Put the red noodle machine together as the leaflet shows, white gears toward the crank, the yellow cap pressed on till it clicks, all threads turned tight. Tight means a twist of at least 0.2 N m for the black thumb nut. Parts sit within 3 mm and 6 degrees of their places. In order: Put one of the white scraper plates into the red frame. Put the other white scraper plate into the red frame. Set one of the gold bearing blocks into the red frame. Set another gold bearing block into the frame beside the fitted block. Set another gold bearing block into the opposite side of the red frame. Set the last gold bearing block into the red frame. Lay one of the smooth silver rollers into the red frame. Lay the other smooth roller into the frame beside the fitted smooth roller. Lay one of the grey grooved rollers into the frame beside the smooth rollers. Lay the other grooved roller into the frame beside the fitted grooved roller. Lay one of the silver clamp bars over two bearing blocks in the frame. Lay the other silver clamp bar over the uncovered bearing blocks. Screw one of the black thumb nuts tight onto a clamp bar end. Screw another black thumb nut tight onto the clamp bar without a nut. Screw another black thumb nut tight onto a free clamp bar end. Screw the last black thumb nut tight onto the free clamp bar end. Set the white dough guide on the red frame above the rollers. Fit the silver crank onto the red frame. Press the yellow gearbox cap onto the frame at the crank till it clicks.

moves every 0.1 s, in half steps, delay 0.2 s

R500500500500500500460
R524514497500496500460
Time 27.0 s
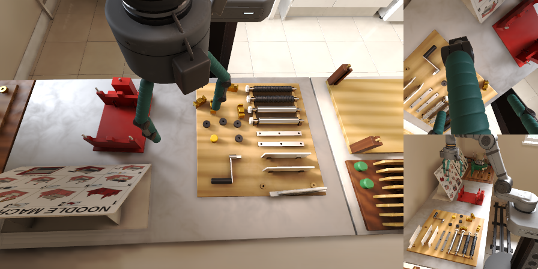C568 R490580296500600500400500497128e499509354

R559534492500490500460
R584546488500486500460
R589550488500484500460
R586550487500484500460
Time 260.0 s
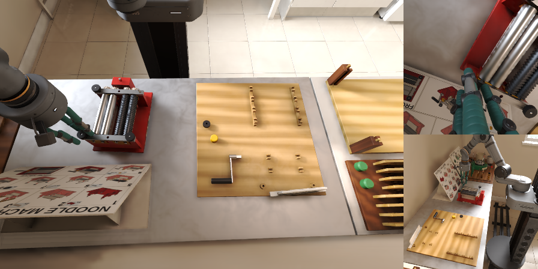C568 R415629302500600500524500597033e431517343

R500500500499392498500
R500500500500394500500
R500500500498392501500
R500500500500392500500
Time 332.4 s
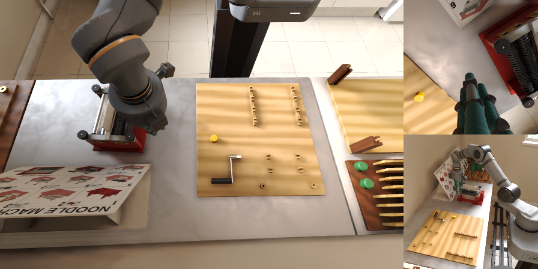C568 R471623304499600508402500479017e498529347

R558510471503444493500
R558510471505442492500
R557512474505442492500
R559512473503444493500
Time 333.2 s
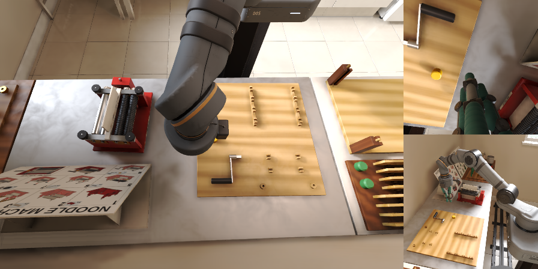C568 R497627293499599513455511411017e512534337

R559510473504442491500
R556510473504444491500
R559512473504444491500
R557512474504442491500
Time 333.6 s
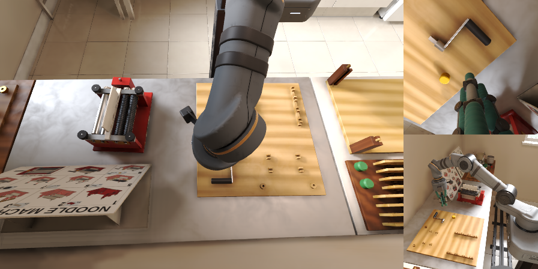C568 R510630287499599516498516401017e520539331

R555512475503444489500
R546520479501454490500
R534528486500464493500
R518526496501480497500
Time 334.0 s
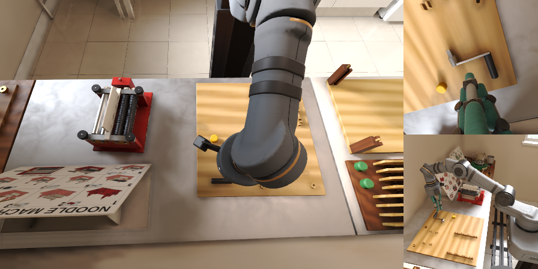C568 R522633281499598518540517410017e528546326

R507518500
R500510500
hold
hold
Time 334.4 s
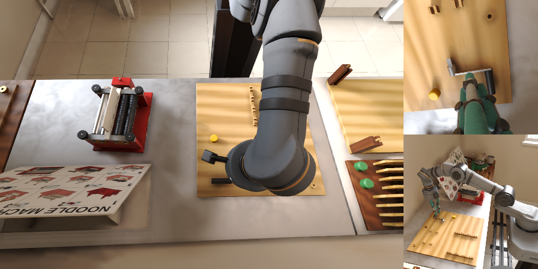C568 R526638280499598519552517416017e531550323

hold
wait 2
R499522506501500497500
R497544511
R497552511
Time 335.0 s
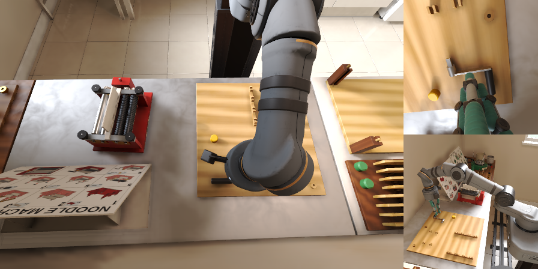C568 R526638280499598518551516416017e531550323

R501548509e491522501
R500536507
R498524504
R499512503
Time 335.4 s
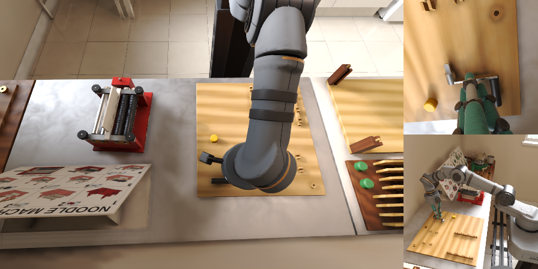C568 R526648283500598519552516416017e529554323

hold
hold
R500500500500500500483
hold
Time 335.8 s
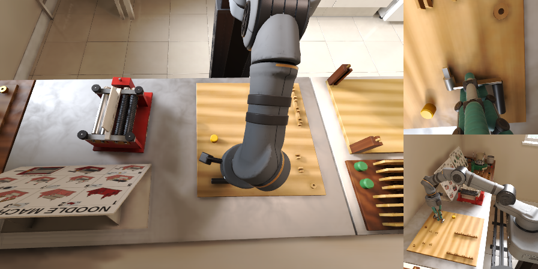C568 R525651283500598519552516416017e529556323

hold
hold
hold
hold
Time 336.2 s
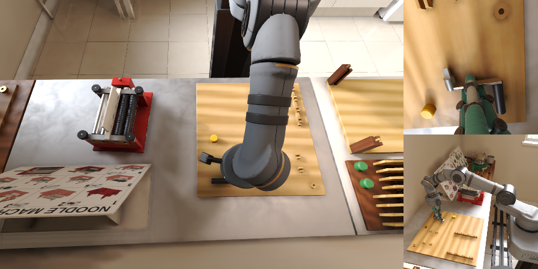C568 R525652283500598519552516416010e529556323

hold
hold
R499476498
R498454501
R495450515499504506500
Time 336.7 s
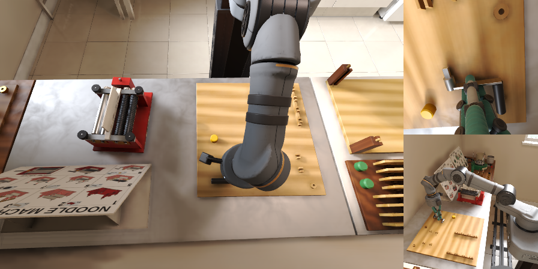C568 R525652283500598519552516416009e529556323

R487460532500508512500
R476472560498518520500
R465484588496526528500
R456486600494530532500
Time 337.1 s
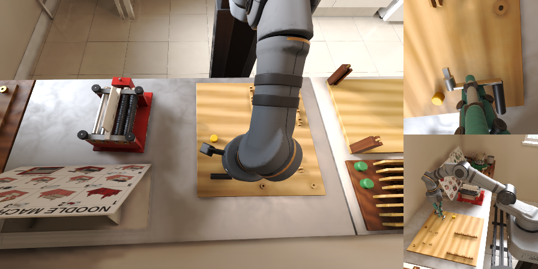C568 R524642286496598518548517414009e529546327

R451488599493532535500
R445490593492532536500
R440488589488532538500
R432486587485534540500
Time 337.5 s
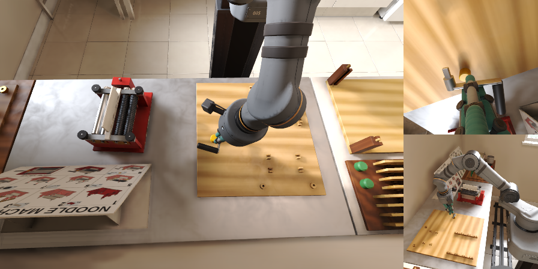C568 R515639306477596515524520405009e529530340

R425486584483534541500e498490539
R423488581480534540500e496498535
R422488579478534540500e496504531
R422486579475532539500e494508532
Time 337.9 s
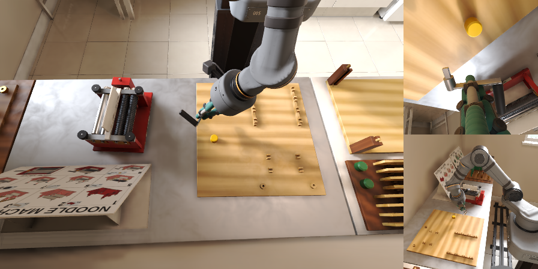C568 R500636325453588512495511401009e529524350

R420484580471530541500
R422484579469528541500
R424486578468526539500
R421486574466524540500
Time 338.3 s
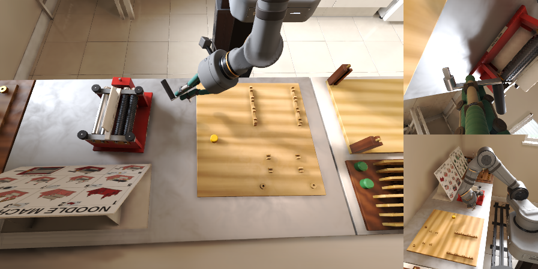C568 R482634343432573509472486405009e528526357

R418484572465522538500
R413484565462520538500
R409484558460518539500
R405484547459514540500
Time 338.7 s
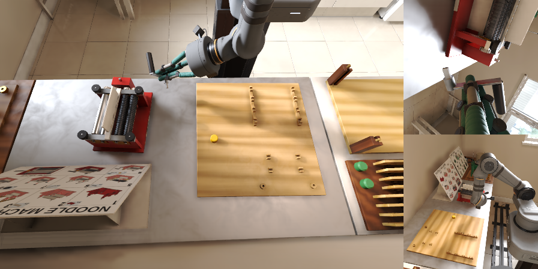C568 R465630359415552506465453419009e526534361

R403486534459510537500
R421500513467508527500
R446514496478504518500e455560483
R474516488488502512500
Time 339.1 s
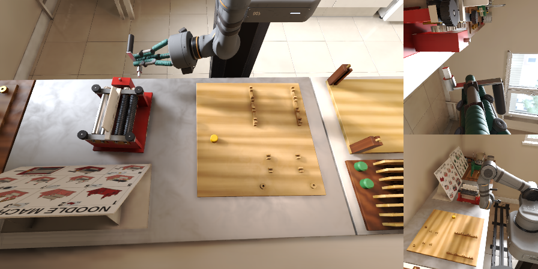C568 R444627369404528504475423442009e515548362

R493512485
R500506493
hold
hold
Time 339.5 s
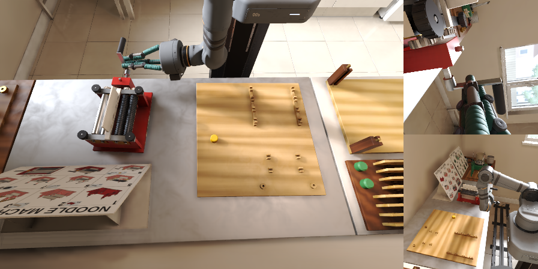C568 R437630367402519503481415451009e509557360

hold
R498500497500498500500
R496500493501496502500
R494500494499496503500
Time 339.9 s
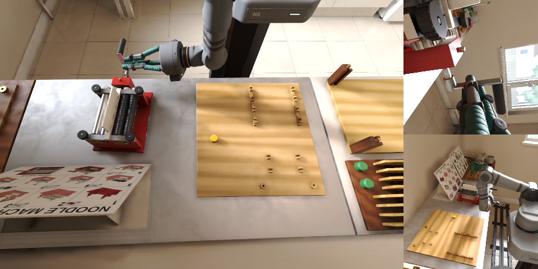C568 R437630367402520503481415451009e509558359

R494500494499496503500
R496500493
R497500492
R500500488
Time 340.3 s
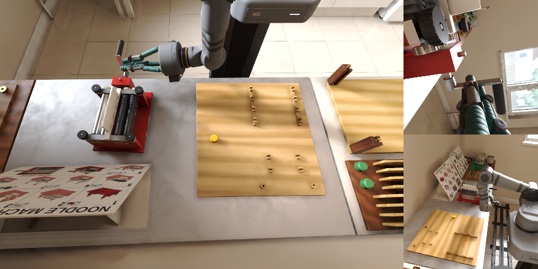C568 R436630366402518500484415450009e508559360

R501500490
hold
hold
R501500494
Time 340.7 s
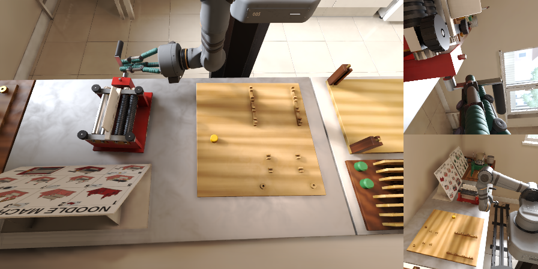C568 R436630365402518501484415450009e508559359

R501500497
R501500497
hold
R501498497
hold
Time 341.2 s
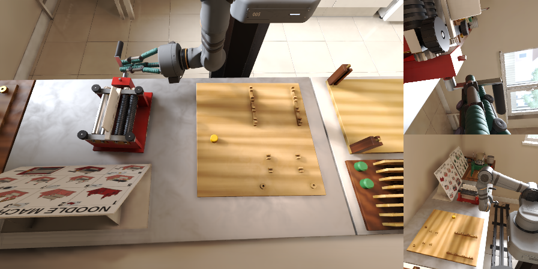C568 R436630364402518500484415450009e508559359

R499500498
R499502498
hold
hold
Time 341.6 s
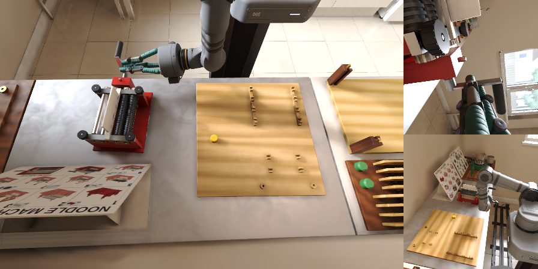C568 R436630364402518500484415450009e508558359

R501500490
R501502483
R500502486498500501500
R499502491496500500500
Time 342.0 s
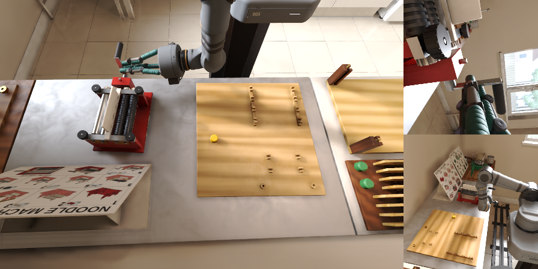C568 R436630362402518500484415450009e508558359

R499502494494500499500
R500502496494500499500
R500502493496498500500
R500502493
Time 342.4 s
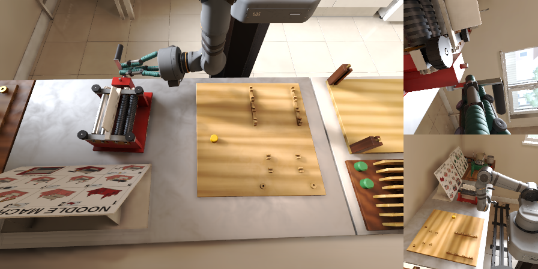C568 R436630361402518501484413453009e508559358

hold
hold
R500502493499498498515
hold
hold
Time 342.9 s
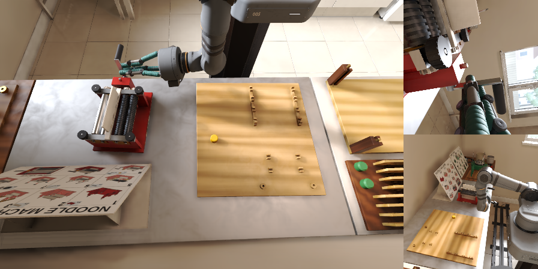C568 R436630361402518500484413454009e508559358

hold
hold
hold
R512498500
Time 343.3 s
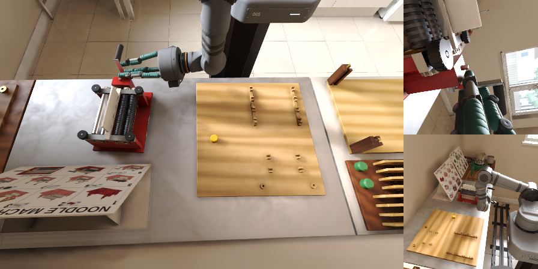C568 R436631360402518500484413454024e508559358

R531494500
R547492499
R551490499
R552492493500502496503
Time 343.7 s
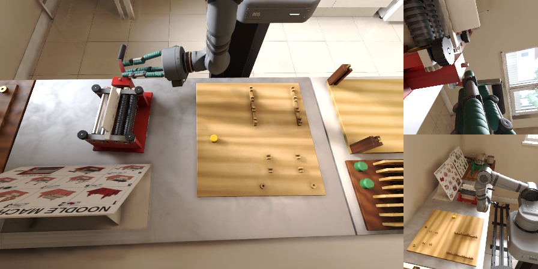C568 R440630360402518499484413454024e511558358

R554496485500502488500
R563498468500500477513e538436516
R571502451500500462500e524412527
R575506439501502452507e505400527
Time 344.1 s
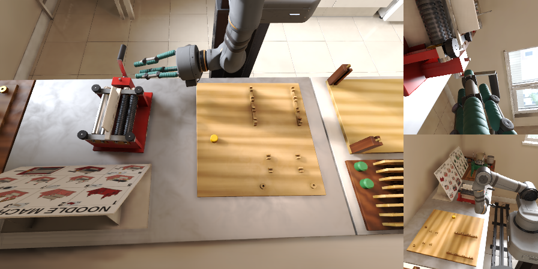C568 R452629358403524499479414454028e523554356

R578508433501502448500
R581508429501502445500
R582506428501500445500
R582504428500500446500
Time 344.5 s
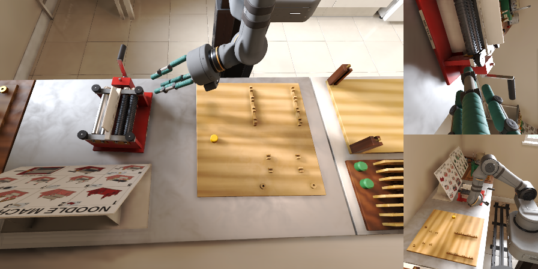C568 R469630345417556500450427454038e526535362

R582504428499500444500
R582504428499500444500
R582504428499500444500
R582502428500500446500
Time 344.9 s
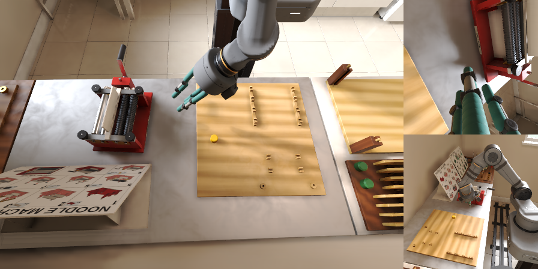C568 R488631330447585500425453454038e523522364

R581502426500500446500
R574508433497500450500e473520475
R559518447498500459500
R537522468498500473500
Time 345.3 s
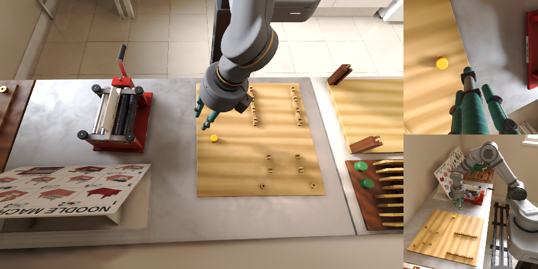C568 R506632315483599501412486454038e518520359

R516522483499500487500
R502514496
R498506501
hold
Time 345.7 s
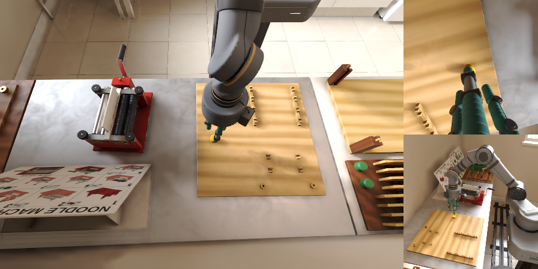C568 R513636309500600501411500454038e515526354

hold
hold
R500524500
R500548500
R500556500
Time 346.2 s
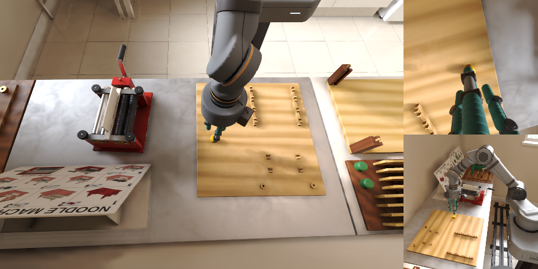C568 R513637309500600501411500454038e515526354

R499550498
R500538500497500499500
R500526500
R501512502
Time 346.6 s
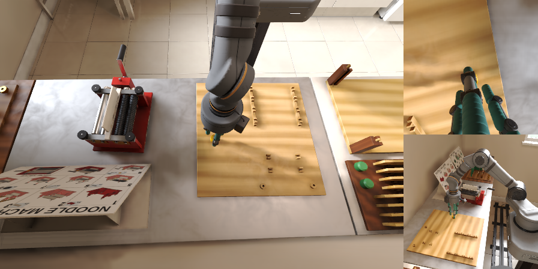C568 R513648309500600501411500454038e515532349

R500504500
hold
R500500500500500500478
hold
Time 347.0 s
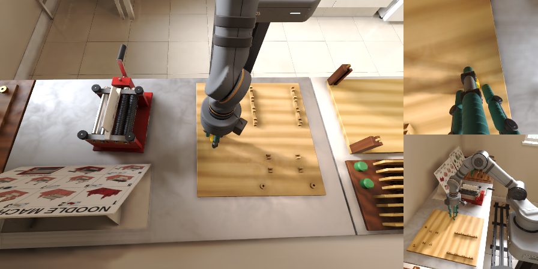C568 R513651309500600500411500454038e514534348

hold
hold
hold
hold
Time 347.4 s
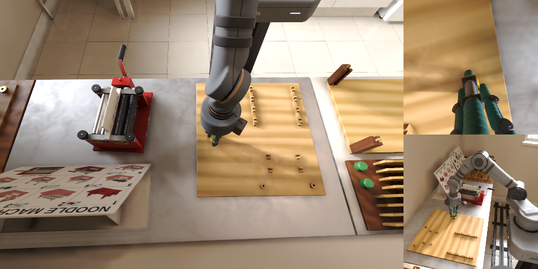C568 R513651309500600500411500454025e514534348

hold
hold
R498478504
R495456510
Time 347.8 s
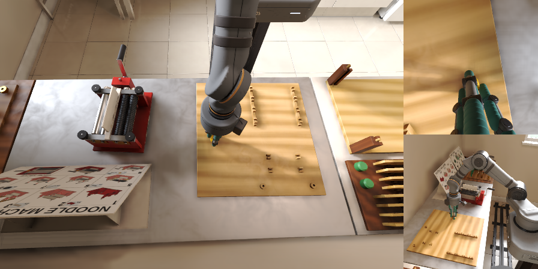C568 R513651309500600500411500454024e514534348

R480454540
R465464569
R449470581
R439470580
